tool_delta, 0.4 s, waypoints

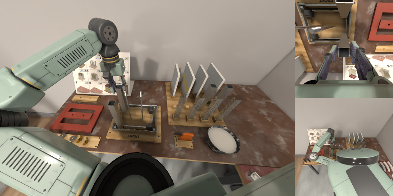R -142 335 379, 0 100 0, -100 0 7, 38. Base. Head -17 47. Camera 529, 0 73 68, 100 0 0

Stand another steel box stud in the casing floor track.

R499493451500500501508 B500500500
